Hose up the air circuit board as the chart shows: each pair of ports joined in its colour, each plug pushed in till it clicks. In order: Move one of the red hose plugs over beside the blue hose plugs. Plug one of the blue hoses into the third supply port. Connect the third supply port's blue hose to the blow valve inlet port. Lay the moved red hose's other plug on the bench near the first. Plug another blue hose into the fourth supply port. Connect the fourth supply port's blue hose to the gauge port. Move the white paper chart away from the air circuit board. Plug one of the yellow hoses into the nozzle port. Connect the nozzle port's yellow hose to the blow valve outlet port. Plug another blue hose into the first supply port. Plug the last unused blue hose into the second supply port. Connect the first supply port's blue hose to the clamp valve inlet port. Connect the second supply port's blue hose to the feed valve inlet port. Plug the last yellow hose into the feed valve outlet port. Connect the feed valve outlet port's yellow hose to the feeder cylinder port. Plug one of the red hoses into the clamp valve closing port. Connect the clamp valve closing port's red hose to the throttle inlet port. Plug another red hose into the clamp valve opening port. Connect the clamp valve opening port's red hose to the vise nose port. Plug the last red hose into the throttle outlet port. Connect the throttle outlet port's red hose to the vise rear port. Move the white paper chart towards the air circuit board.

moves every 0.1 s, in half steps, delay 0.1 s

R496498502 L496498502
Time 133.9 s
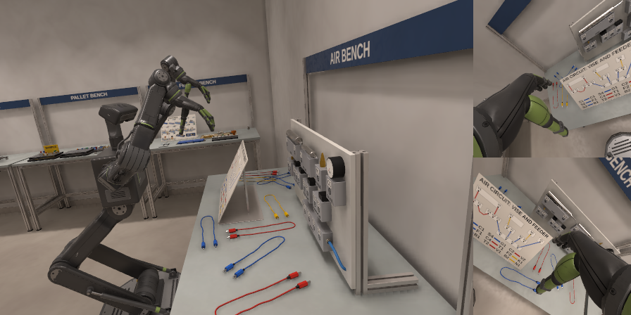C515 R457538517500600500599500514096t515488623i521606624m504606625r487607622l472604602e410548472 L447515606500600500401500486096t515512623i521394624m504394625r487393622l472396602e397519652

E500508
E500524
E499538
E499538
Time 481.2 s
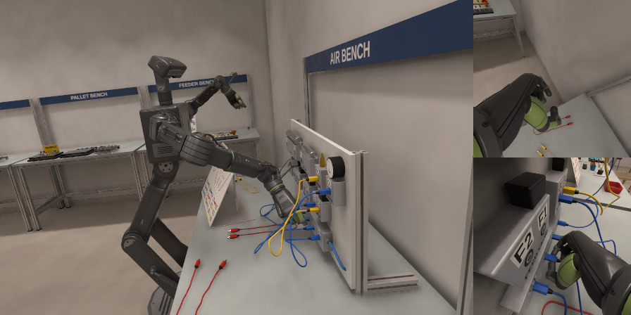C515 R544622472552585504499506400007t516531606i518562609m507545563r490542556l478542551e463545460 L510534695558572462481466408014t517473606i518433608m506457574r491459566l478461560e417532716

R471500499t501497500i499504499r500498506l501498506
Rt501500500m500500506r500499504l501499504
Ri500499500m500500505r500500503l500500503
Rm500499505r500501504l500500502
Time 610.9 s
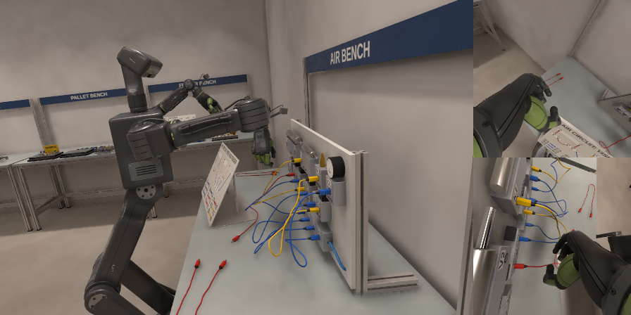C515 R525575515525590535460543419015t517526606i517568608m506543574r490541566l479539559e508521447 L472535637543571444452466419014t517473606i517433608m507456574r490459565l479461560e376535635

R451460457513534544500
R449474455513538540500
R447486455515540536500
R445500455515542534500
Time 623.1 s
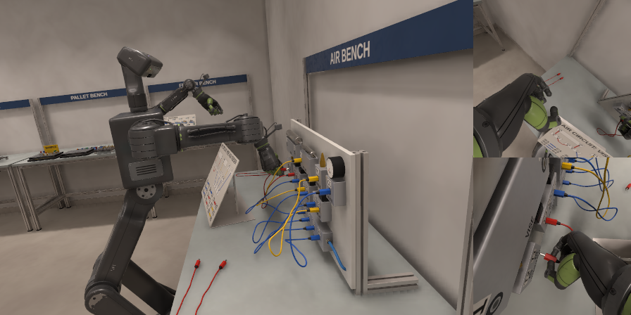C515 R541599547551576541495550413002t519534606i518558609m506545565r490542558l479541553e505537479 L472535638543571444452466419014t517473606i517433608m507456574r490459565l479461560e375534634

hold
R500498504
R500500510
R502500508
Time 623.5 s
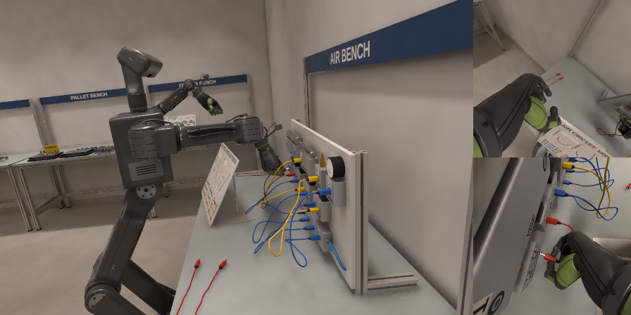C515 R542600549550576541495550413002t519534606i519558609m506545565r490542558l479541553e504538481 L472534638543571444452466419014t517473606i517433608m507456574r490459565l479461560e375534634

R506498502
R506498498
R504498496
R506496496
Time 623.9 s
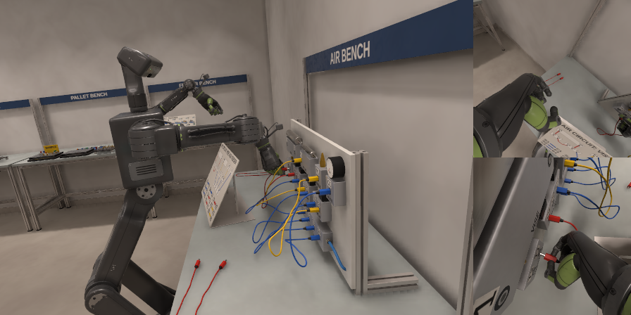C515 R543600549550576541495550413002t518534606i519558609m506545565r490542558l479541553e504538482 L472535638543571444452466419014t517473606i517433608m507456574r490459565l479461560e375534634

R506496496
R504496496
Rt500502499m500499501
R502494494i501495497
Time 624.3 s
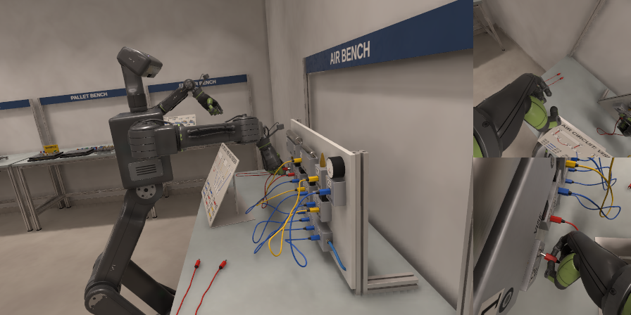C515 R544600549550576541495550413002t518534606i519558608m506545565r490542558l479541553e504538482 L472534638543571444452466419014t517473606i517433608m507456574r490459565l479461560e375534634

R502494492t501503498i501494497m500500499r500501499l500500499
R502492490t501504498i501493497
R504492490t501505498i501493497m500501498r500501498l500501499
R502492492t501506497l500501499
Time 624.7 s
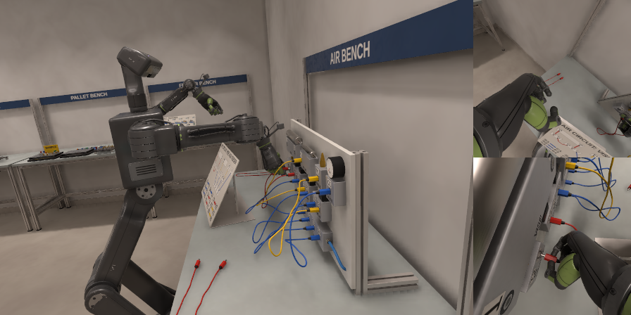C515 R544599548550576541495550413002t518534606i518557608m506545564r490543557l478541552e504537480 L472535638543571444452466419014t517473606i517433608m507456574r490459565l479461560e375534635

Ri501493496
R502496494m500500499
hold
hold
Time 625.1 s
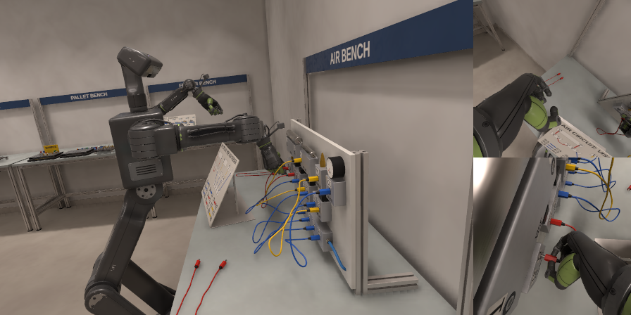C515 R544598548550576541495550413002t517534606i518557608m506545563r490543556l478542551e505537480 L472535638543571444452466419014t517473606i517433608m507456574r490459565l479461560e375534635

hold
hold
R500498496
hold
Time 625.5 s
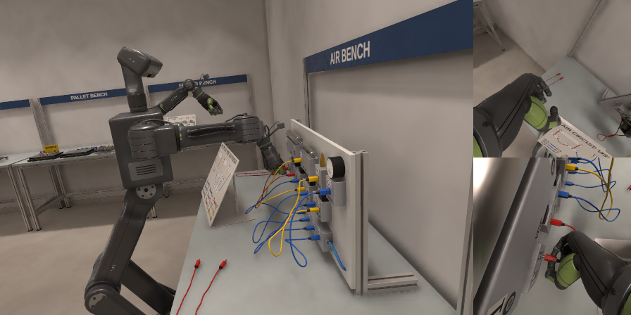C515 R544598548550576541495550413002t517534606i518557608m506545563r490543556l478542551e505537480 L472535638543571444452466419014t517473606i517433608m507456574r490459565l479461560e375534635

hold
hold
hold
hold
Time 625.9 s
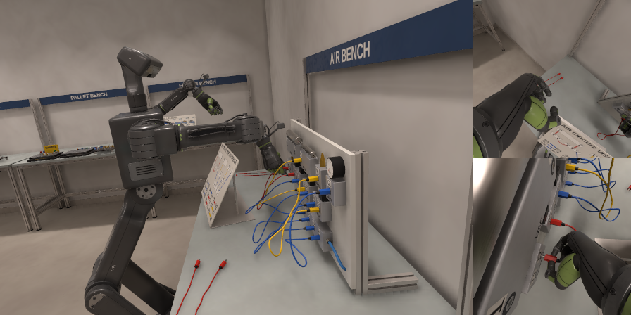C515 R544598548550576541495550413002t517534606i518557608m506545563r490543556l478542551e505537480 L472535638543571444452466419014t517473606i517433608m507456574r490459565l479461560e375534635

hold
R502498496t502511494i502488494m500500501r500500501
R506498496t503519489i504482488l501499501
R510498496t504521487i505480486
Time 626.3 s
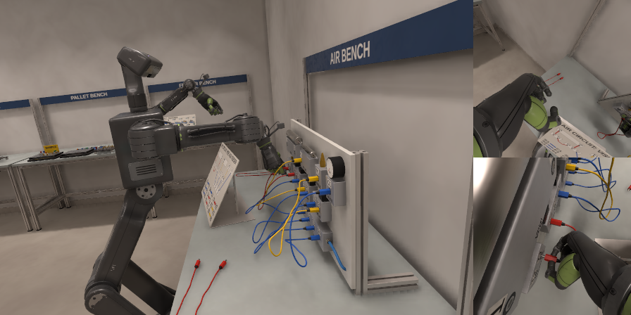C515 R544598548550576541495550413002t517534606i518557608m506545563r490543557l478542551e504537480 L472535638543571444452466419014t517473606i517433608m507456574r490459565l479461560e375534634

R514496496t504522486i505479486r500500499
R514496496m500500499l500501499
R516496496t504522486
R518496496i505478485
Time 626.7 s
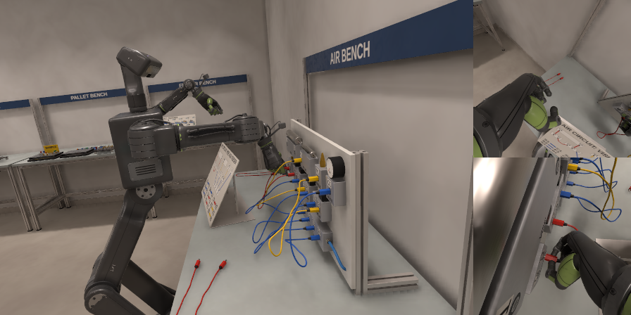C515 R545598548550576541495550413001t517535606i518557608m506545563r490543556l478542551e504538481 L472534638543571444452466419014t517473606i517433607m507456574r490459565l479461560e375534635

hold
R516496496
hold
hold
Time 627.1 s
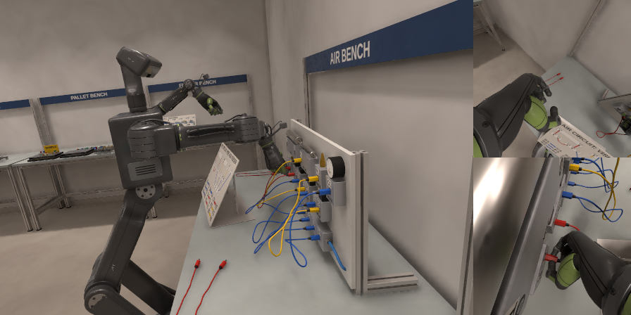C515 R547598548550576541495550413001t517535606i518557608m507545563r490543556l478542551e504538481 L472534637543571444452466419014t517473606i517433608m507456574r490459565l479461560e375534635

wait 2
R506498496t503512494i503488493
R500498498t500499500i500499500
R488500498t500498500i500502500
R476502499t500495501i500504500
